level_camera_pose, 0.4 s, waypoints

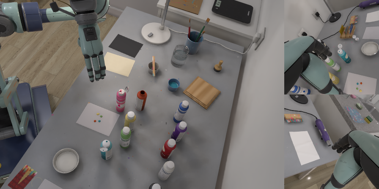R -463 684 156, 0 100 0, 35 0 -94, 96, tips 15 -12 123, 21 106 124, 4 106 125, -13 107 122. L -101 637 516, -1 100 -1, -36 1 93, 96, tips 15 9 124, 21 -102 125, 4 -102 125, -12 -103 122. Camera 1722, 9 83 54, 99 -11 0
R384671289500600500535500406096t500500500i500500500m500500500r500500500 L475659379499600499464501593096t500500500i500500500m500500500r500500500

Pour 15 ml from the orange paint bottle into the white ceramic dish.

L484670384482597485454506589080t500491500i500507500m500508500r500510500
